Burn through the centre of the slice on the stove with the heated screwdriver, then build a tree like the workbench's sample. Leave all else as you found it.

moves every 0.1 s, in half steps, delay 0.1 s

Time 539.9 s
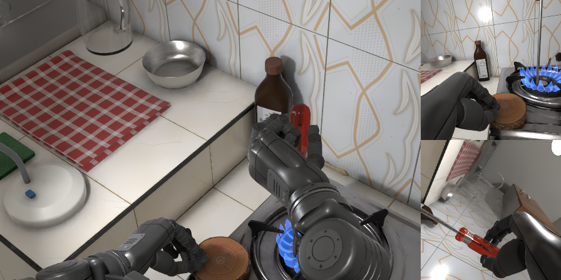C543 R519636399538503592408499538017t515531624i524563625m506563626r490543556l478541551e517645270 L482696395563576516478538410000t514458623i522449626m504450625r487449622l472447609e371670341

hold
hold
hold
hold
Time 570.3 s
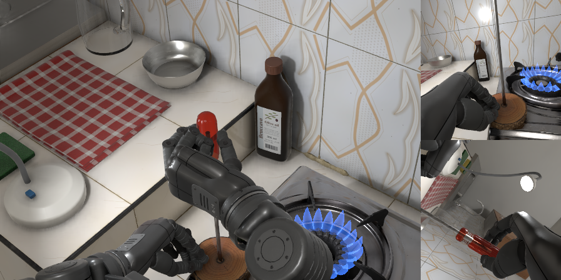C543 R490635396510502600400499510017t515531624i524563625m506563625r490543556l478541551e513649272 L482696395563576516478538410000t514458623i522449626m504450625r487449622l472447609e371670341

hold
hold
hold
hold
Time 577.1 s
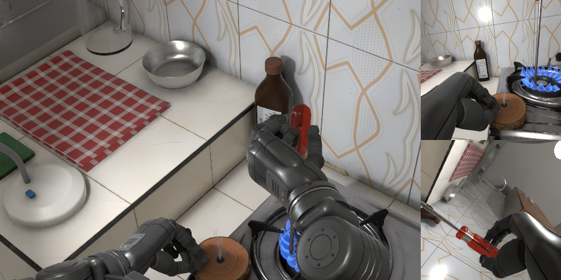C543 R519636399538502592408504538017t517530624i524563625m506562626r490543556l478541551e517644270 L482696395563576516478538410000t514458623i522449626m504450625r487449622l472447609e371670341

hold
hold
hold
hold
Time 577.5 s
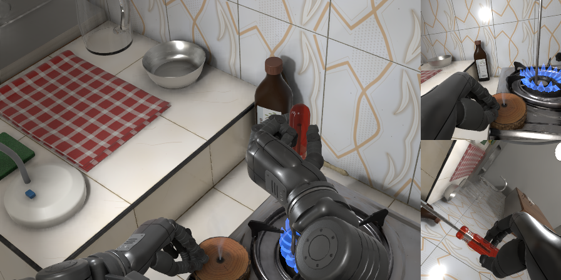C543 R519636399538502592408504538017t517530624i524563625m506562626r490543556l478541551e517644270 L482696395563576516478538410000t514458623i522449626m504450625r487449622l472447609e371670341

Rt499525491i498488496
hold
hold
hold
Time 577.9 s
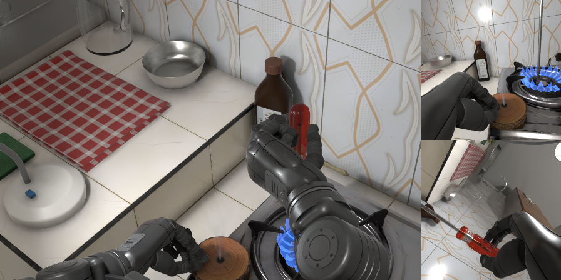C543 R519636399538502592408504538017t516530624i524563625m506562626r490543556l478541551e517644270 L482696395563576516478538410000t514458623i522449626m504450625r487449622l472447609e371670341

hold
hold
hold
hold
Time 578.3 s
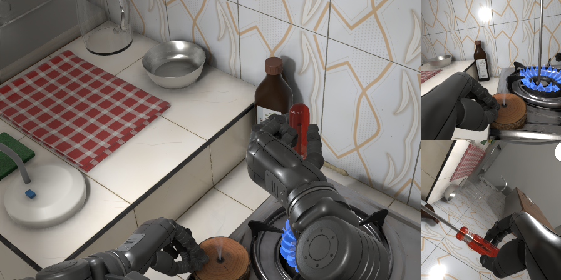C543 R519636399538502592408504538017t516530624i524563625m506562626r490543556l478541551e517644270 L482696395563576516478538410000t514458623i522449626m504450625r487449622l472447609e371670341

hold
hold
hold
hold
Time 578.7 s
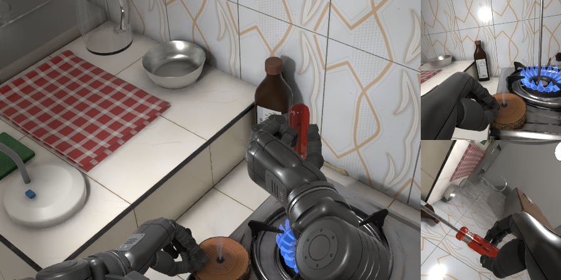C543 R519636399538502592408504538017t516530624i524563625m506562626r490543556l478541551e517644270 L482696395563576516478538410000t514458623i522449626m504450625r487449622l472447609e371670341

hold
hold
hold
hold
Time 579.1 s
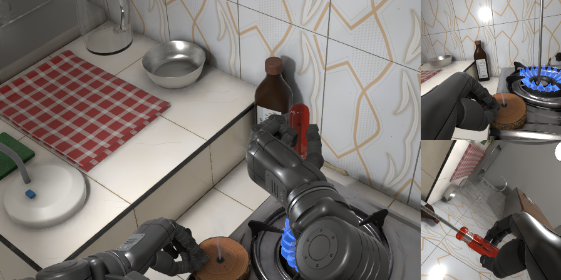C543 R519636399538502592408504538017t516530624i524563625m506562626r490543556l478541551e517644270 L482696395563576516478538410000t514458623i522449626m504450625r487449622l472447609e371670341

hold
hold
hold
hold
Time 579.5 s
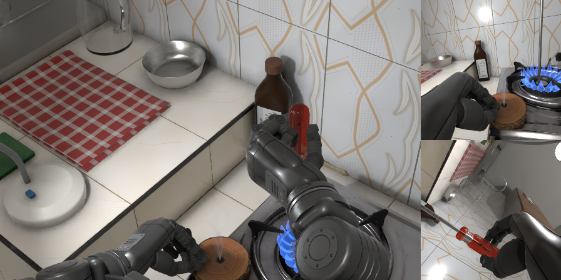C543 R519636399538502592408504538017t516530624i524563625m506562626r490543556l478541551e517644270 L482696395563576516478538410000t514458623i522449626m504450625r487449622l472447609e371670341

hold
hold
hold
hold
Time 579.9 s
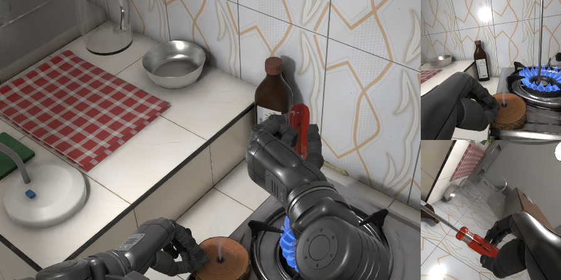C543 R519636399538502592408504538017t516530624i524563625m506562626r490543556l478541551e517644270 L482696395563576516478538410000t514458623i522449626m504450625r487449622l472447609e371670341

hold
hold
hold
hold
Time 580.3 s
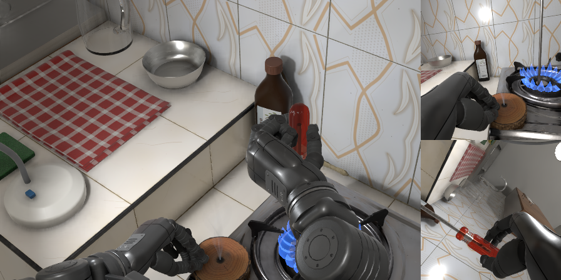C543 R519636399538502592408504538017t516530624i524563625m506562626r490543556l478541551e517644270 L482696395563576516478538410000t514458623i522449626m504450625r487449622l472447609e371670341

hold
hold
Rt499525491m500488494
hold
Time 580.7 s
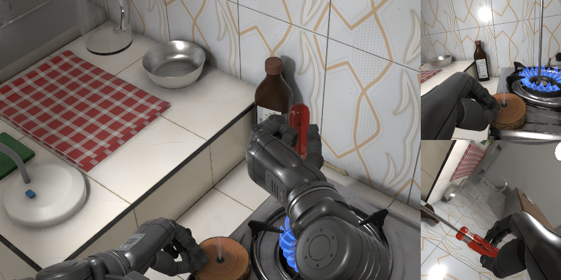C543 R519636399538502592408504538017t516530624i524563625m506562626r490543556l478541551e517644270 L482696395563576516478538410000t514458623i522449626m504450625r487449622l472447609e371670341

hold
hold
hold
hold
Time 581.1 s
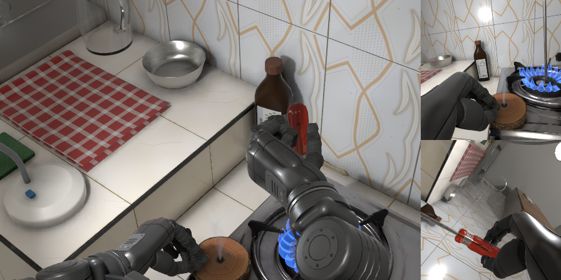C543 R519636399538502592408504538017t514530624i524562625m507563626r490543556l478541551e517644270 L482696395563576516478538410000t514458623i522449626m504450625r487449622l472447609e371670341

hold
hold
hold
Rt502525491
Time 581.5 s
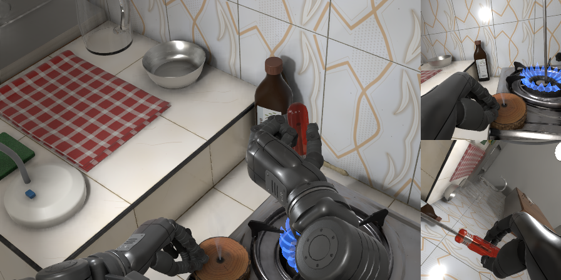C543 R519636399538502592408504538017t514530624i524562625m507563626r490543556l478541551e517644270 L482696395563576516478538410000t514458623i522449626m504450625r487449622l472447609e371670341

hold
hold
hold
hold
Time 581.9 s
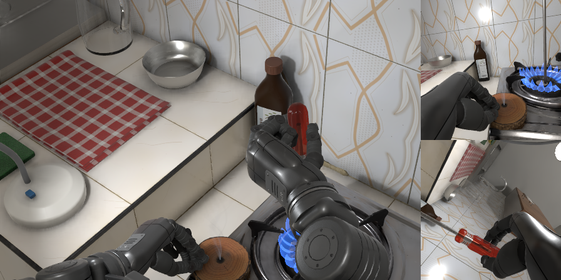C543 R519636399538502592408504538017t514530624i524562625m507563625r490543556l478541551e517644270 L482696395563576516478538410000t514458623i522449626m504450625r487449622l472447609e371670341

hold
hold
hold
Rt503525491i499489497m498486494
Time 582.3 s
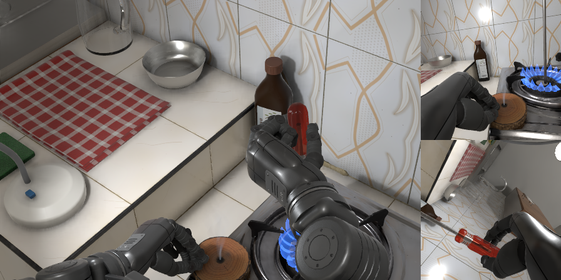C543 R519636399538502592408504538017t514530624i524562625m507563625r490543556l478541551e517644270 L482696395563576516478538410000t514458623i522449626m504450625r487449622l472447609e371670341

hold
hold
hold
hold
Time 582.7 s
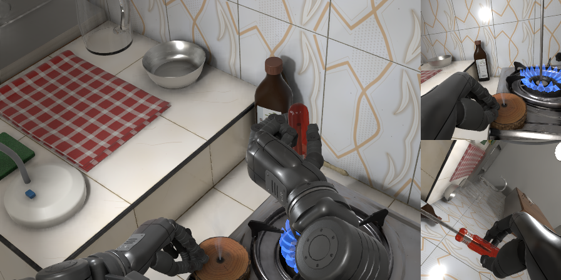C543 R519636399538502592408504538017t515530624i524563626m505563625r490543556l478541551e517644270 L482696395563576516478538410000t514458623i522449626m504450625r487449622l472447609e371670341

hold
hold
hold
hold
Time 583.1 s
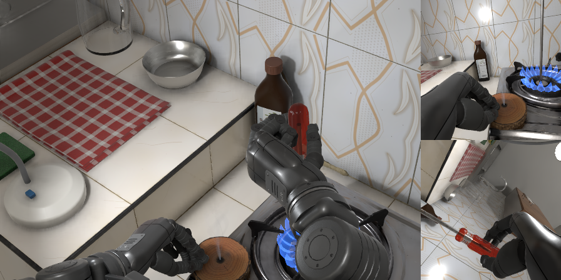C543 R519636399538502592408504538017t515530624i524563626m505563625r490543556l478541551e517644270 L482696395563576516478538410000t514458623i522449626m504450625r487449622l472447609e371670341

hold
hold
hold
hold
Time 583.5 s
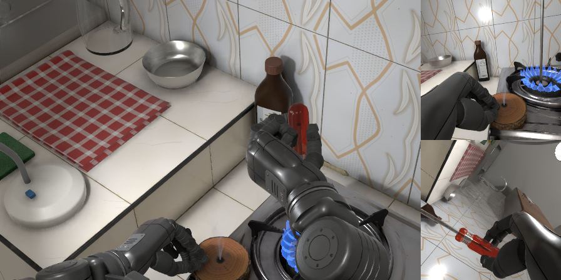C543 R519636399538502592408504538017t515530624i524563626m505563625r490543556l478541551e517644270 L482696395563576516478538410000t514458623i522449626m504450625r487449622l472447609e371670341

hold
hold
hold
hold
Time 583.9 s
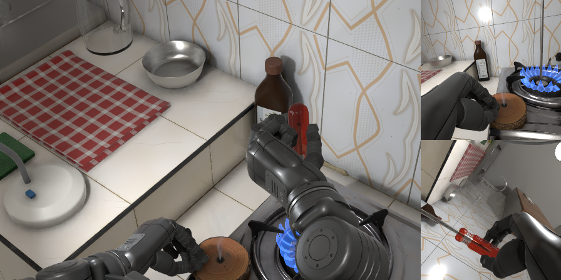C543 R519636399538502592408504538017t515530624i524563626m505563625r490543556l478541551e517644270 L482696395563576516478538410000t514458623i522449626m504450625r487449622l472447609e371670341

hold
hold
Rt503525491i498488496m500487494
hold
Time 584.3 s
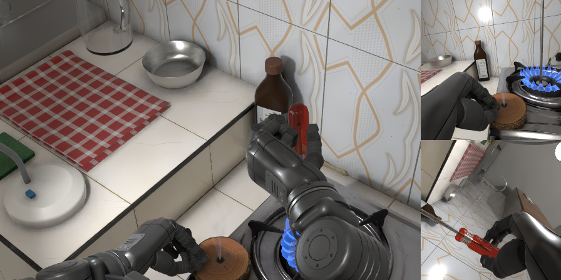C543 R519636399538502592408504538017t515530624i524563626m505563625r490543556l478541551e517644270 L482696395563576516478538410000t514458623i522449626m504450625r487449622l472447609e371670341

hold
hold
hold
hold
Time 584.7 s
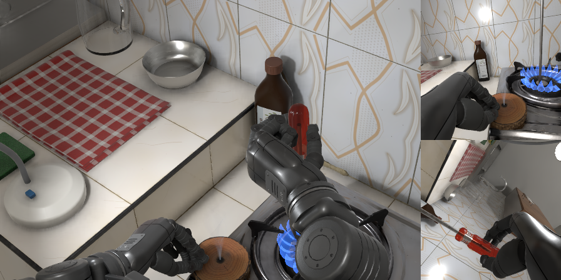C543 R519636399538502592408504538017t516530624i525563626m506563625r490543556l478541551e517644270 L482696395563576516478538410000t514458623i522449626m504450625r487449622l472447609e371670341

hold
hold
hold
hold
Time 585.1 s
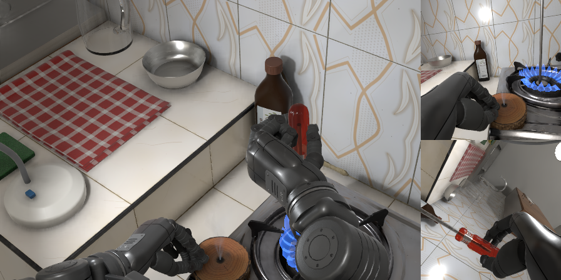C543 R519636399538502592408504538017t516530624i525563626m506563625r490543556l478541551e517644270 L482696395563576516478538410000t514458623i522449626m504450625r487449622l472447609e371670341

hold
hold
R501498496500502506500
R501498496499502512500
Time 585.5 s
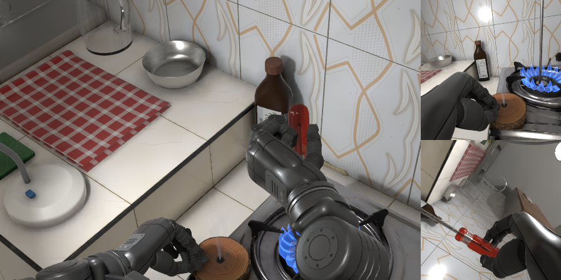C543 R519636399539502592408503538017t516530624i525563626m506563625r490543556l478541551e517644270 L482696395563576516478538410000t514458623i522449626m504450625r487449622l472447609e371670341

R501498496499500510500
hold
hold
hold
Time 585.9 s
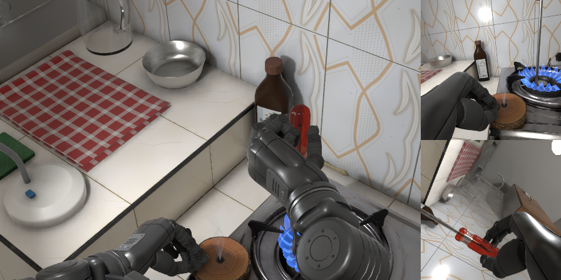C543 R519636399538504592408499538017t516530624i525563626m506563625r490543556l478541551e517644270 L482696395563576516478538410000t514458623i522449626m504450625r487449622l472447609e371670341

hold
hold
hold
hold
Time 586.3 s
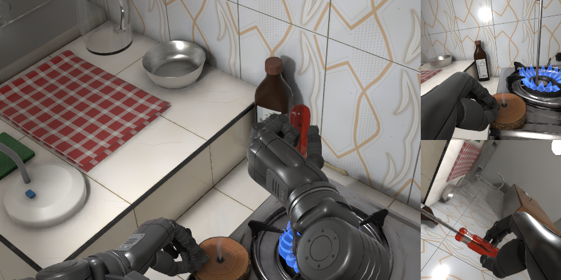C543 R519636399538504592408499538017t516530624i525563626m506563625r490543556l478541551e517644270 L482696395563576516478538410000t514458623i522449626m504450625r487449622l472447609e371670341

hold
hold
hold
hold
